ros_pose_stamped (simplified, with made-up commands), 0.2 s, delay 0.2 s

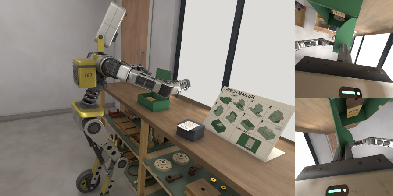R 550 -73 973, -3 94 -34, -100 -1 4, 9. L 529 150 985, -1 -94 -35, 100 0 -3, 0. Base. Camera -369 -1216 1330, 52 80 -30, 85 -53 6
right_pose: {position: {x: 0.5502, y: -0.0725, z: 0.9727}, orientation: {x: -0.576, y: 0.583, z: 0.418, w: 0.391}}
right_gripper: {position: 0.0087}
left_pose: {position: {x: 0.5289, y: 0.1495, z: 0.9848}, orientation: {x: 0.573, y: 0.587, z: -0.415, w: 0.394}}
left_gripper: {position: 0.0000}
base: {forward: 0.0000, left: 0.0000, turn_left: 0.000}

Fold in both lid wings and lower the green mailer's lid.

right_pose: {position: {x: 0.5448, y: -0.0714, z: 0.9727}, orientation: {x: -0.583, y: 0.574, z: 0.398, w: 0.415}}
right_gripper: {position: 0.0001}
left_pose: {position: {x: 0.5110, y: 0.1174, z: 0.9831}, orientation: {x: 0.585, y: 0.574, z: -0.398, w: 0.413}}
left_gripper: {position: 0.0005}
base: {forward: -0.0002, left: 0.0000, turn_left: 0.000}
